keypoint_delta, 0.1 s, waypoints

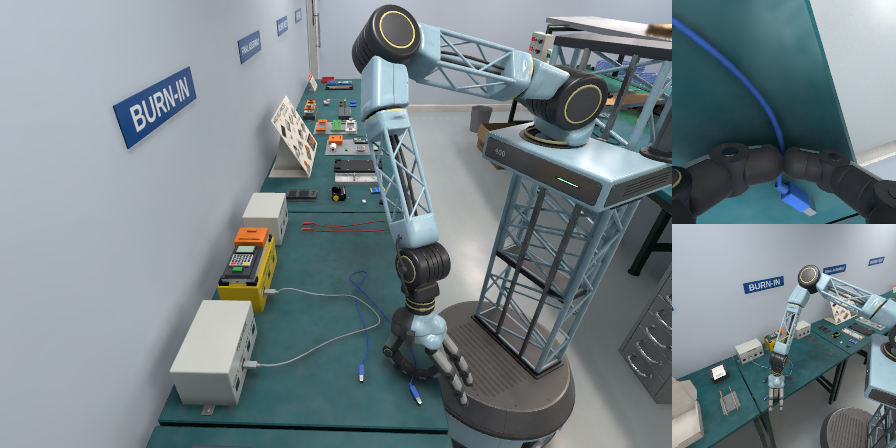R 167 748 520, 1 98 -21, 88 -11 -46, 0, tips 0 -13 159, 30 110 168, 0 8 161, -30 109 168. Base. Camera 756, -1 55 84, 100 2 0

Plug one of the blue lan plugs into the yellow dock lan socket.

R500500501496501502504500498t500496499i500509494m500504498r500508495 B500500500
